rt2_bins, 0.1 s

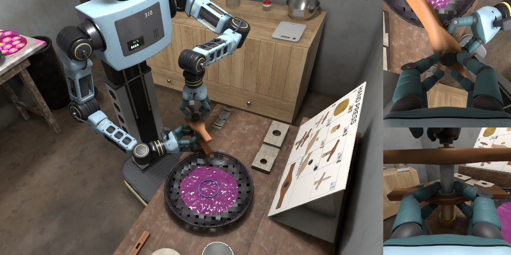R 414 -33 887, 34 94 0, 94 -34 0, 16, tips 18 -16 129, 19 16 130, -19 20 131, -19 -20 130. L 406 -14 987, 1 -1 -100, -75 -66 0, 25, tips 19 23 131, 19 -18 131, -19 -14 130, -19 15 129. Base. Camera 1025 -522 1745, -55 42 -72, 67 74 -8

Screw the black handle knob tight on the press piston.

0 128 128 128 128 128 128 252 128 128 128 128 128 128 128 128 128 128 128 128 131 128 128 127 128 83 238 128 122 122 128 136 117 128 135 119 128 120 119 128 128 128
